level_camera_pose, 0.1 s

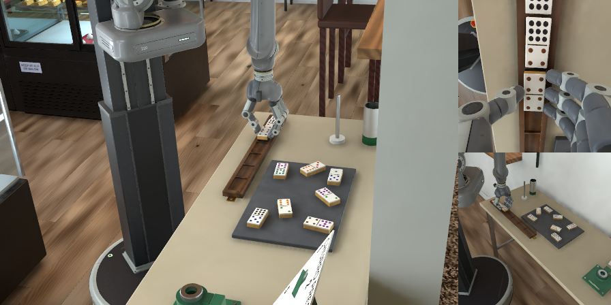R 61 916 1831, 0 100 0, 95 0 -33, 31, tips 0 -28 176, 30 26 178, 0 26 178, -30 26 178. Base. Camera 963, -3 48 88, 100 6 0
R515729708500600500595500467031t500500500i500500500m500500500r500500500 B500500500

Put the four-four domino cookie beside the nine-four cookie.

R515730708500600500595500468016t500508497i500496499m500496499r500496499
